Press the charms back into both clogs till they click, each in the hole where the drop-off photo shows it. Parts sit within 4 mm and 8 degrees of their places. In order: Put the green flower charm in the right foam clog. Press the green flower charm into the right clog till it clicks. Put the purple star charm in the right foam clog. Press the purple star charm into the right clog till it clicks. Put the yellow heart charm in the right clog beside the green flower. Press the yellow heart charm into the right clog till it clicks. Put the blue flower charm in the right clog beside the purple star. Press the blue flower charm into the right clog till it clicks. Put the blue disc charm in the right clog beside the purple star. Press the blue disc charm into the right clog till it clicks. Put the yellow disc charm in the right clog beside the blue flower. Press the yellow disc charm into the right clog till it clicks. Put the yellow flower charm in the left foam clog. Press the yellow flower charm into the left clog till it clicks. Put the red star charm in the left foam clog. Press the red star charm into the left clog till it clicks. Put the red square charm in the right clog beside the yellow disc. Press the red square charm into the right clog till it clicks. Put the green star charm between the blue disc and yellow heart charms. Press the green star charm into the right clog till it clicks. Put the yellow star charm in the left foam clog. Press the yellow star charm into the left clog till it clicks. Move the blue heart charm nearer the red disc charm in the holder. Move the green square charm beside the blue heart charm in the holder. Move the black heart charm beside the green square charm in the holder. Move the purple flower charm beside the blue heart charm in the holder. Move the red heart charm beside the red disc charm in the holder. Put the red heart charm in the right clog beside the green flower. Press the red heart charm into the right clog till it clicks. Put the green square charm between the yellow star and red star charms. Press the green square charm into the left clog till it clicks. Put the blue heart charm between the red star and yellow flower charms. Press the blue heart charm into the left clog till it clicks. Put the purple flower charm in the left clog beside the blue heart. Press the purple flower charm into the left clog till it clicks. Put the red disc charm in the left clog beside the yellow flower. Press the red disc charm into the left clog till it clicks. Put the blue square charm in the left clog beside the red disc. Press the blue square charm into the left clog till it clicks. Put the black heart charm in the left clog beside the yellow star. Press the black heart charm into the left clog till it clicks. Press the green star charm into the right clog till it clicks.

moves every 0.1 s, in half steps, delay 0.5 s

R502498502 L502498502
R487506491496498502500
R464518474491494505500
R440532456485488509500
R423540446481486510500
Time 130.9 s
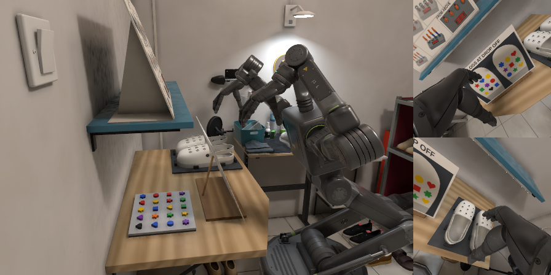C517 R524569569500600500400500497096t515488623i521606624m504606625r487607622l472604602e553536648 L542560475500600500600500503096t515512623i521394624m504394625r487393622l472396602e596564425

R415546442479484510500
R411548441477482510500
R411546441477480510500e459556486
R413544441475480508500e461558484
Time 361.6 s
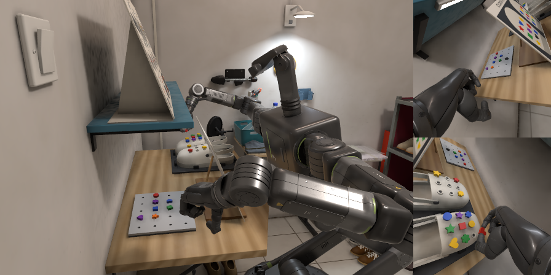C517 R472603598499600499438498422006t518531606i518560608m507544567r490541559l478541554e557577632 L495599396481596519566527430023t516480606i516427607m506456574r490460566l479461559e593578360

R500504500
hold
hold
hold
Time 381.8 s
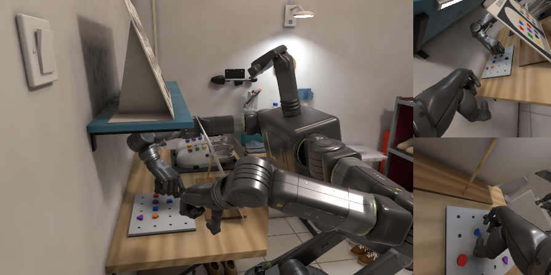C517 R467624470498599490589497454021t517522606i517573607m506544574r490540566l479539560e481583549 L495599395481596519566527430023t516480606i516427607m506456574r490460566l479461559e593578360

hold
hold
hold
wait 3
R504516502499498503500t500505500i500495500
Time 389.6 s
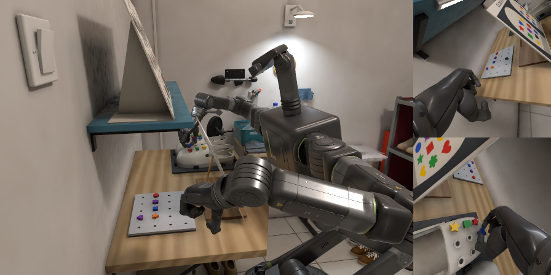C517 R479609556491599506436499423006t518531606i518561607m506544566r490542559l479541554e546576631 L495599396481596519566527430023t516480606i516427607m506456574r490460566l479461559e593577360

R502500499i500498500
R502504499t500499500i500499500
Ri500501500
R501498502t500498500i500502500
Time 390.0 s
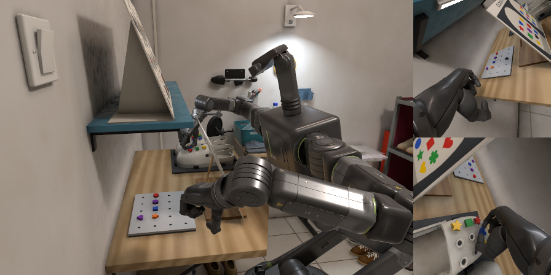C517 R478610556491599506436499423006t518531606i518561607m506544566r490542559l479541554e547576631 L495599396481596519566527430023t516480606i516427607m506456574r490460566l479461559e593577360

R501484502493500497500t500497500i500503499
R500470500488500496500t500496500i500503499
R491472487484500494500i499504500m500500502r500500501l500500501
R485484474486500493500m500500505r500500502l500500502
R485498477m500500506r500501503
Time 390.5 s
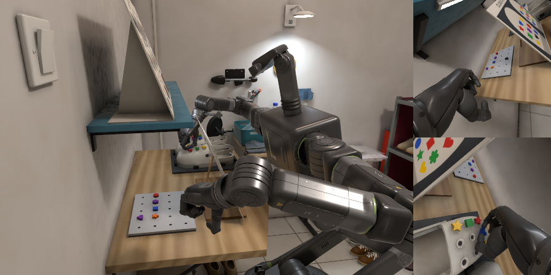C517 R479611556491599506436498423007t517531606i518562608m506544566r490542559l479541554e547576631 L495599396481596519566527430023t516480606i516427607m506456574r490460566l479461559e593577360

R493504490496500498500m500500505r499500503l500500502
R500506500498500501500i500501500m500500503
R503506501m500500502r500500502l500500502
R503510501r500500502
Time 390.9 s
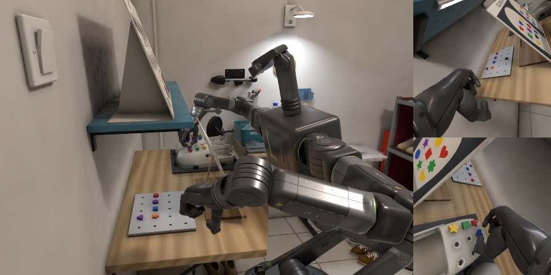C517 R478606554494600498436494423013t517527606i517566607m506544567r490542560l478541554e545576631 L496599396481596519566527430023t516480606i516427607m506456574r490460566l479461559e593577360

R503514501
R501528502r500499501l500500501
R500542500r500499501
R500542500l501499501
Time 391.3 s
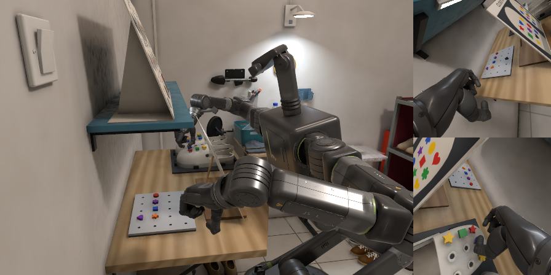C517 R476607552496600495436493423014t517526606i517567607m506543573r490542563l478540556e543576630 L495599396481596519566527430023t516480606i516427607m506456574r490460566l479461559e593577360

Rr500499501
Rt501496506
Rt501495507l500499501
Rt501494508
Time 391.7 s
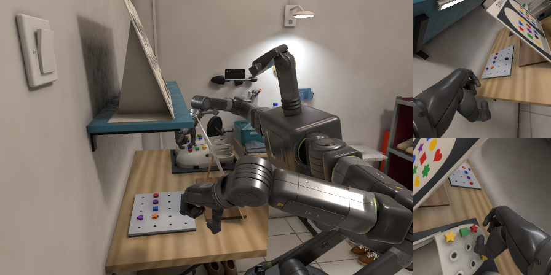C517 R476609552495600495436493423013t517528604i517568607m506543574r490542565l478540558e544576630 L496599396481596519566527430023t516480606i516427607m506456574r490460566l479461559e593577360

R496522498t501488509i499505500
R496502498t501486510
R498484494496496501500t501486509
R500474486495494503500t501487507i500501500
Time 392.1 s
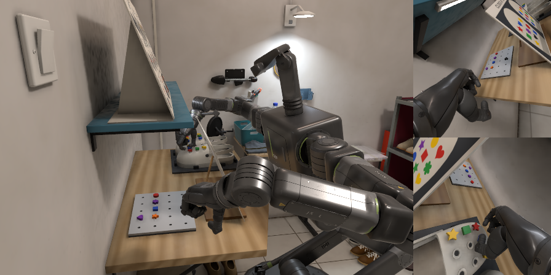C517 R477610552495600496436493424011t516529601i517568607m506543574r490540566l479540559e544576630 L496599396481596519566527430023t516480606i516427607m506456574r490460566l479461559e592577360

R501472466493488507500
R499476441489480512500t500501499
R491492417486472512500t500507496
R478510409484468508500t500508495
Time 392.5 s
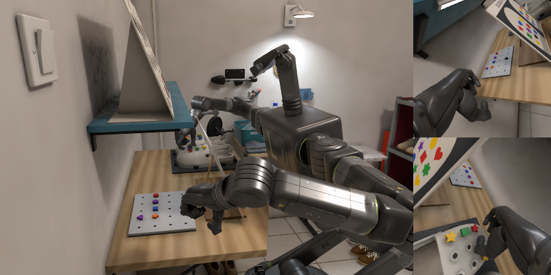C517 R476609551496600496436494423018t516525605i517571607m506543574r490540566l478539560e543577630 L496600395481596519566527430023t516480606i516427607m506456574r490460566l479461559e593578360

R464526409483466504500
R451536410486464500500
R441542414491466497500e401522441
R435544416496468493500e396522425
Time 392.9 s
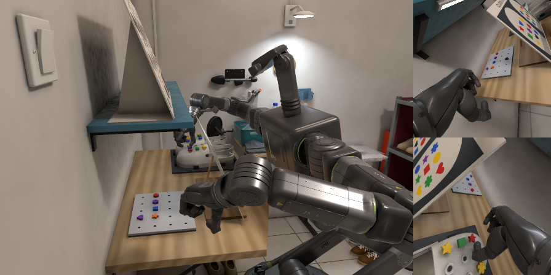C517 R476604545492599491443488419030t517513611i517573607m506543574r490540566l478539560e538577629 L495599396481596519566527430023t516480606i516427607m506456574r490460566l479461559e593578360

R440538412502476492500
R450534406506484494500
R465526396509496496500
R479520392514506500500e429490406
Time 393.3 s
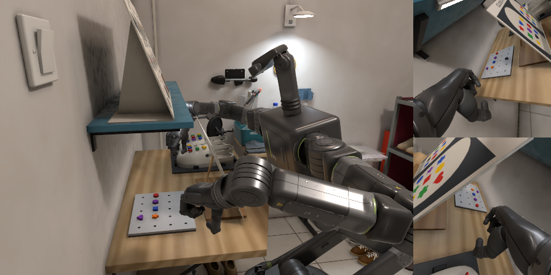C517 R467610524494597478466477409022t517521606i517573607m506543574r490540566l478539560e517581618 L495599396481596519566527430023t516480606i516427607m506456574r490460566l479461559e593577360

R491512388516512502500e436476403
R497506387517516503500
R503504395517518503500
R505504409515518505500
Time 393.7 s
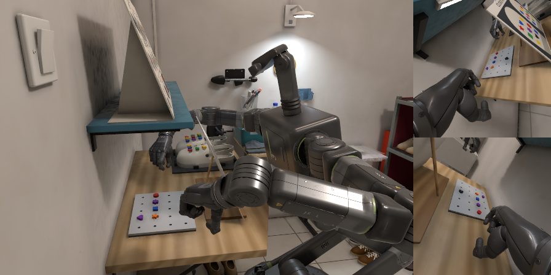C517 R457617508502598479479480404022t517521606i517573607m506543574r490540566l478539560e502584605 L495599396481596519566527430023t516480606i516427607m506456574r490460566l479461559e593577360

R504510430511514502500
R504516452507510503500
R502514474504506502500
R502506492
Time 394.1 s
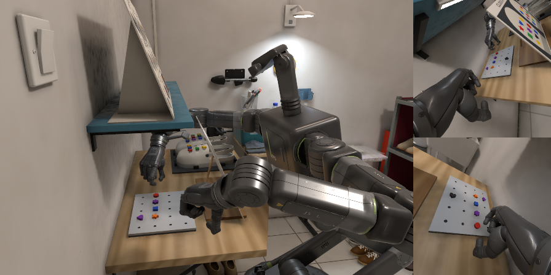C517 R454621486502599489474490404022t517521606i517573607m506543574r490540566l478539560e489581586 L495599395481596519566527430023t516480606i516427607m506456574r490460566l479461559e593577360

hold
hold
hold
hold
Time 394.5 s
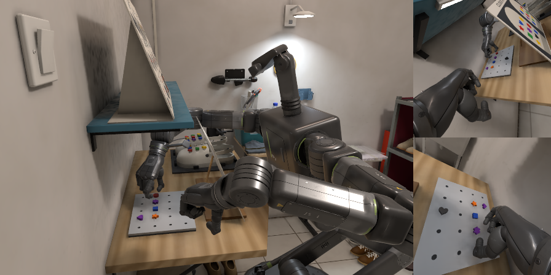C517 R454624470500600498464498407022t517521606i517573607m506543574r490540566l478539560e483578569 L495599395481596519566527430023t516480606i516427607m506456574r490460566l479461559e593577360

R502498503
hold
hold
hold
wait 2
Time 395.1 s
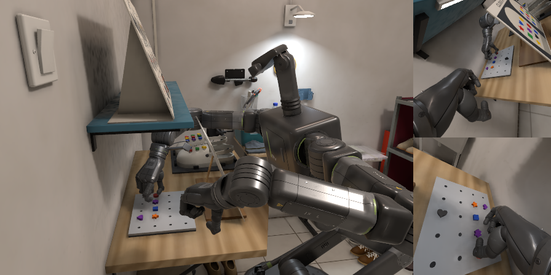C517 R454624469499600498464498407022t517521606i517573607m506543574r490540566l478539560e483578568 L495599395481596519566527430023t516480606i516427607m506456574r490460566l479461559e593577360

hold
R502516503500512500500t500502500i501495500e500498500
R502532503500524500500e500502500
R502530503500520500500i501495500
R501514502t500503500i500495500
R501504502t500503500i500495500
Rt500504500i500495500
Rt500504500i500495500
Rt501504500i501495500
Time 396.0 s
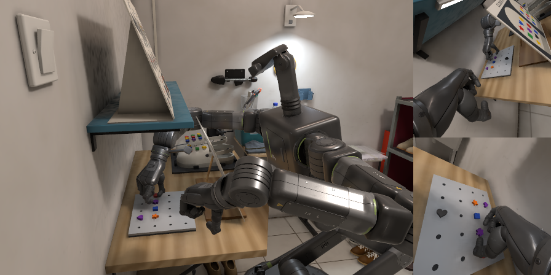C517 R455628469499600499455498411018t517523606i518568607m506543574r490540566l478539560e483578569 L495599395481596519566527430023t516480606i516427607m506456574r490460566l479461559e593577360

Rt501504500i501495500
Rt500504500i500495500
Rt500500499i500499500
Rt500502498i500497498m500500498r500500498l501501498
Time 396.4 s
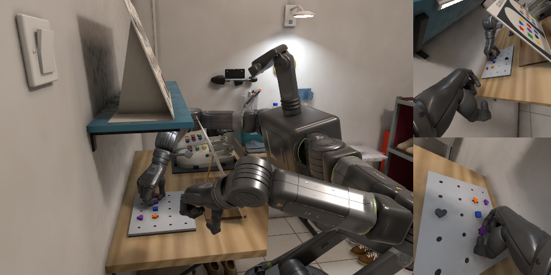C517 R455630469499600499453498412012t517526606i518563608m506543574r490540566l478539560e483579569 L495599395481596519566527430023t516480606i516427607m506456574r490460566l479461559e593577360

Rm500500497r500500497
Rt500503499m500500497l501500497
Ri501496499m500500497r500500497l500500498
R501498502
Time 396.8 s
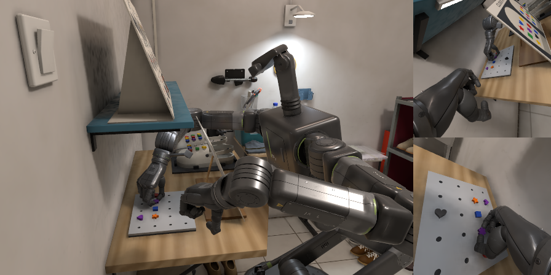C517 R454629469499600498453498412007t517529607i518560608m506543574r490540566l478539560e483579569 L495599395481596519566527430023t516480606i516427607m506456574r490460566l479461559e593577360

R501492502m500500497r500500497l500500498
R501482502
R500468507497496499500m500500497r500501498l501501498
R499458517497490499500
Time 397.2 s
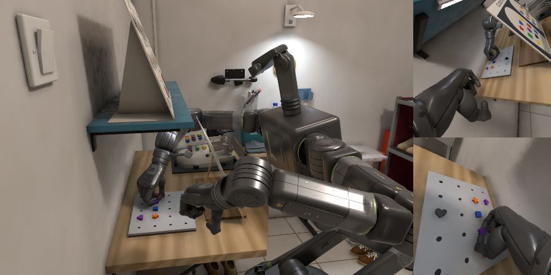C517 R455630469499600499453498412007t518530606i518560608m506543571r490540563l479539557e483579569 L495599395481596519566527430023t516480606i516427607m506456574r490460566l479461559e593577360

R499464532494480499500
R500474543493472497500
R497486554492468498500
R499488560490466499500
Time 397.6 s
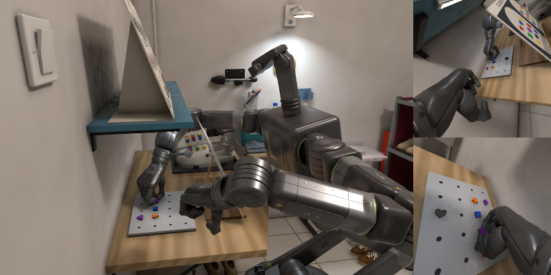C517 R455628469499600499454498411007t518530606i518561608m506544568r490540560l479539555e483578569 L495599395481596519566527430023t516480606i516427607m506456574r490460566l479461559e593577360

R503490570487464499500e524522558
R508486581486464500500
R517484594483470504500
R530480604483478507500
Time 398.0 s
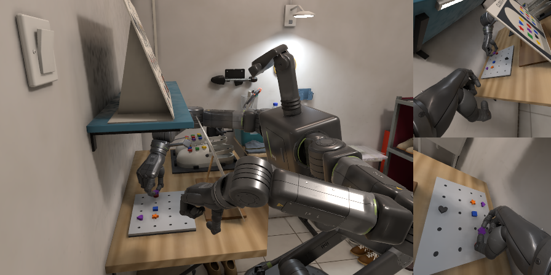C517 R454622474501600495465496407007t518530606i518561608m506544566r490541560l479540554e484578575 L495599395481596519566527430023t516480606i516427607m506456574r490460566l479461559e593577360

R543478606484492508500
R553474602488502508500
R561470594493512507500e589482595
R566468586500520507500e596470588
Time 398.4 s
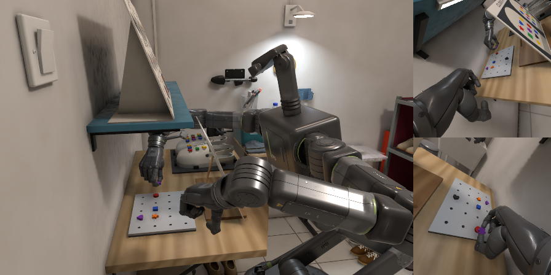C517 R455619490503599486491487401007t518530606i518561608m506544566r490541560l479540554e491584591 L495599395481596519566527430023t516480606i516427607m506456574r490460566l479461559e593577360

R568464582506526506500
R565460581509526503500
R557462587513524498500
R548464591516522495500
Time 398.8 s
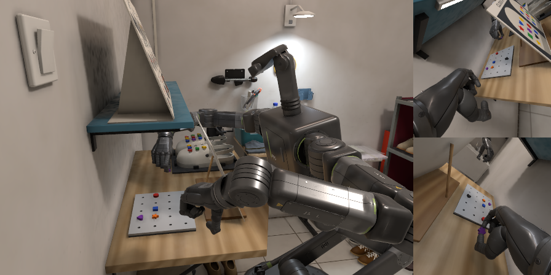C517 R463615510498597476496476403007t518530606i518561608m506544566r490541560l479540554e508584611 L495599396481596519566527430023t516480606i516427607m506456574r490460566l479461559e593577360

R537466596515518490500
R530470597514514488500
R522476588514510488500
R518482574512508490500
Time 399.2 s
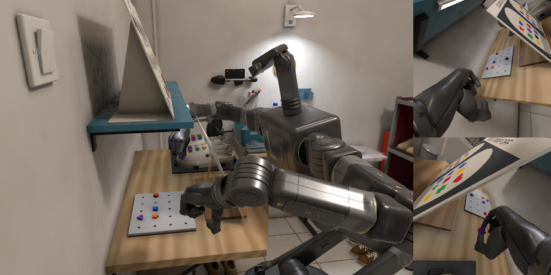C517 R476608527490598481480480404007t518530606i518561608m506544566r490541560l479540554e528578625 L496599396481596519566527430023t516480606i516427607m506456574r490460566l479461559e593577360

R513490556509506492500
R509498542507506493500
R505500523
hold
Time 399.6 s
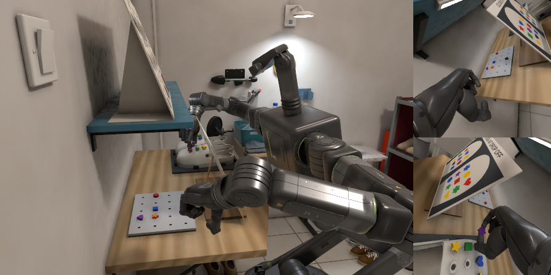C517 R484602546494599492468490406007t518530606i518561608m506544566r490541560l479540554e543576630 L495599396481596519566527430023t516480606i516427607m506456574r490460566l479461559e593577360

hold
hold
hold
hold
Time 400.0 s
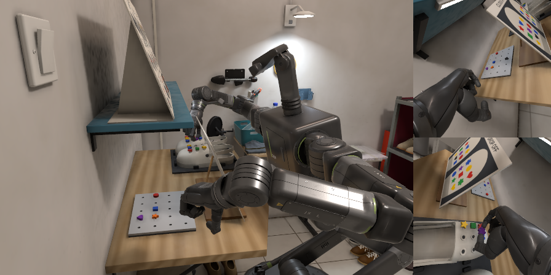C517 R486600557498600498463497407007t518530606i518561608m506544566r490541560l479540554e547575631 L495599396481596519566527430023t516480606i516427607m506456574r490460566l479461559e593577360

R500500500
Rt500501499i501495497m500501500r500501499l500500499
hold
hold
R502498499
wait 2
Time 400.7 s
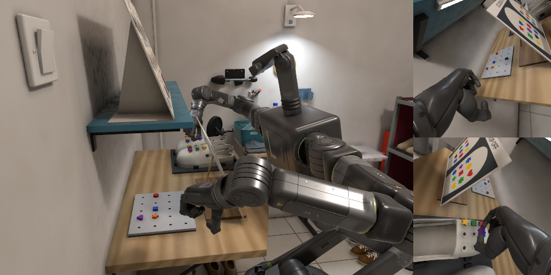C517 R486601557499600498463498407007t518530606i519560608m506544566r490541559l479540554e547575631 L495599396481596519566527430023t516480606i516427607m506456574r490460566l479461559e593577360

hold
R502518499
R502536499
R503538501
R503526501
R503516501
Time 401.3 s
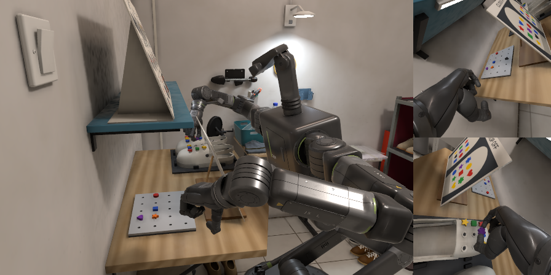C517 R486601557499600498463498407007t518530607i519560608m506544566r490542559l479540553e547575631 L495599396481596519566527430023t516480606i516427607m506456574r490460566l479461559e593577360

R500510500
R500504500
Rl500500501
Rt499502499i500495498
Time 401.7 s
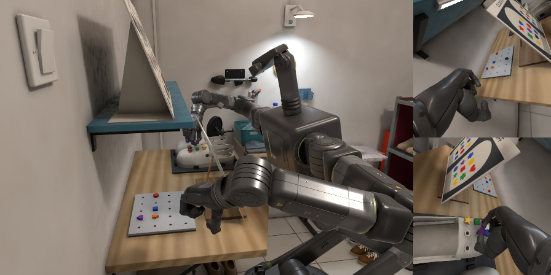C517 R486607557500600498463498407007t518530607i519560608m506544566r490542559l479540553e549575631 L495599396481596519566527430023t516480606i516427607m506456574r490460566l479461559e593577360

hold
hold
R503502501t500501499i501497499
R503504501t500500499i501500500
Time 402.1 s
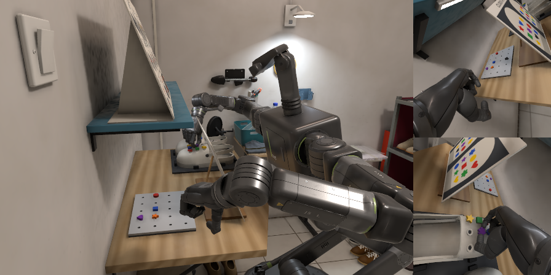C517 R486609557499600498463498407007t518530607i519560608m506544566r490542559l479540553e550575632 L496599396481596519566527430023t516480606i516427607m506456574r490460566l479461559e593577360

Rt500499500i500501500
R503502501t500498500i500502500
R503486501498500501500t500497500i500503500
R501472497497500502500t500496500i500504500
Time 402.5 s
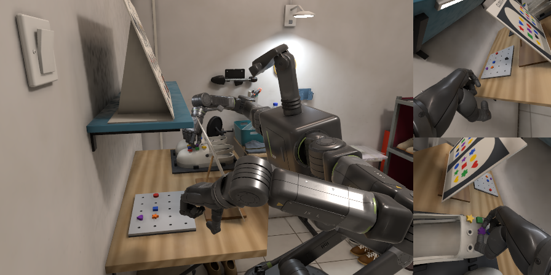C517 R486609557499600498463498407007t518530607i518560608m506544566r490542559l478540554e550575632 L495599396481596519566527430023t516480606i516427607m506456574r490460566l479461559e593577360

R497472481493500504500i499506500m500500501r500500501l500500501
R494484466492500503500t499499500m500499504r500500502l500499502
R495498470t499501500m500500505l500499504
R498504487m500500505r500500502l501499504
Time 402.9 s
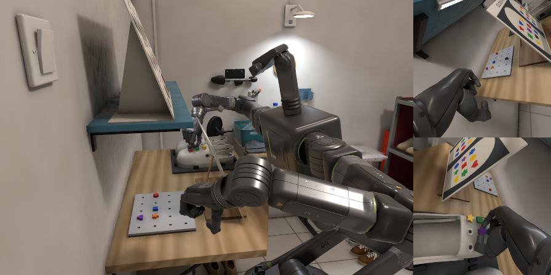C517 R486609557499600498463498407009t518528607i518561607m506544566r490542559l478540554e550575632 L495599396481596519566527430023t516480606i516427607m506456574r490460566l479461559e593577360

R502506499m500500504r500500502
R501506502
R501510502r500500502l500500501
R501514502m500500501
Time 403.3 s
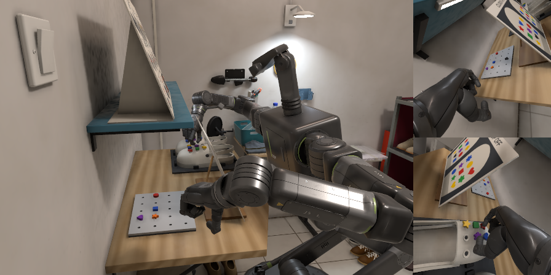C517 R486605554497600494463494407015t518525607i518567607m506544567r490542560l478540555e548575631 L496599396481596519566527430023t516480606i516427607m506456574r490460566l479461559e593577360

R503528501r500500502
R502542499
R502542499r500499501
Rr500499501
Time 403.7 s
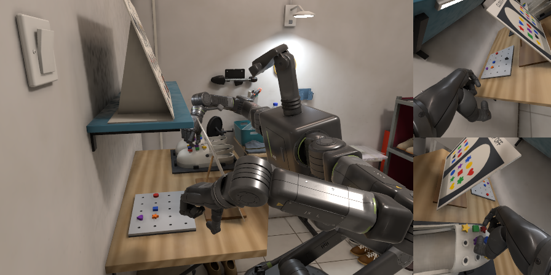C517 R485606552498600494463493408014t517526607i517568608m506544573r490542563l479539559e547575631 L495599396481596519566527430023t516480606i516427607m506456574r490460566l479461559e593577360

Rt502496507
Rt503495508r500499501
Rt503494508
R498522494t502488509i499505500
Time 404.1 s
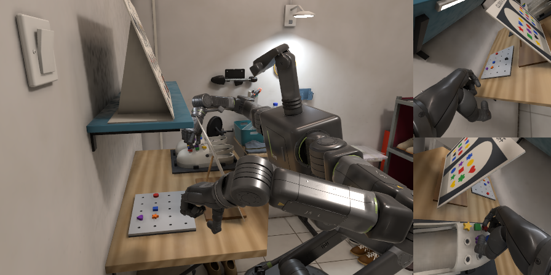C517 R486608553496600494462493408012t516529602i517568608m506544574r490542565l479539559e548575631 L496599396481596519566527430023t516480606i516427607m506456574r490460566l479461559e593577360

R498502494t502486509
R496484491494498499500t502485509
R493474486489496502500t503487507i500501500
R486472471482494505500
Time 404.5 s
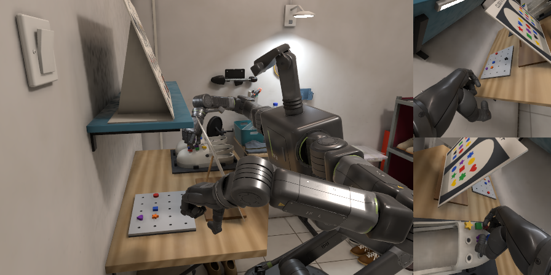C517 R486608553496600495462494408011t516529601i517568608m506544574r490540566l479539559e548575631 L496599396481596519566527430023t516480606i516427607m506456574r490460566l479461559e592577360

R477478450472492509500t500500499
R464492430468488506500t498507496
R450504413470484505500t498508495
R440514405475480502500e403516466
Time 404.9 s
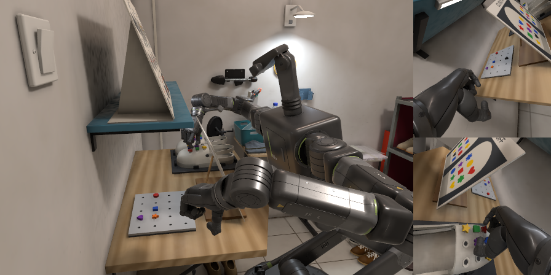C517 R485606551497600494463494407025t517518609i517572608m506544574r490540566l479539559e545576631 L495600395481596519566527430023t516480606i516427607m506456574r490460566l479461559e593577360

R439522404484480498500
R439526404496480498500
R442534404504480495500
R445538402512482497500
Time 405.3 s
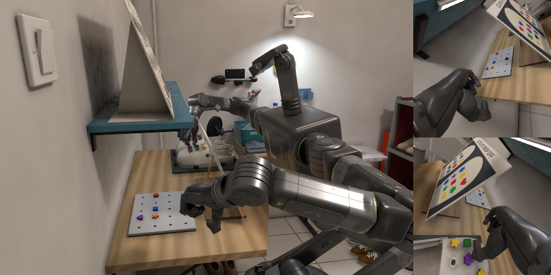C517 R479603539494597476470475408026t517517609i517572608m506544574r490540566l479539559e536578628 L496599396481596519566527430023t516480606i516427607m506456574r490460566l479461559e593577360

R450540399518488498500e398504402
R461536397523492502500e410490399
R469534394527498504500e420480392
R476528398526500507500e434478392
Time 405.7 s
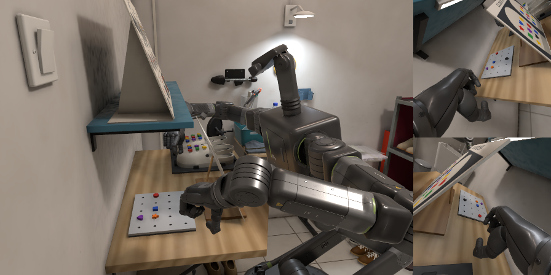C517 R468607522499594467481468407022t517521606i517572608m506544574r490540566l479539559e519580620 L495599396481596519566527430023t516480606i516427607m506456574r490460566l479461559e593577360

R484526410524502508500e449478400
R488526431520504506500
R494528454514504503500
R496522476507502503500
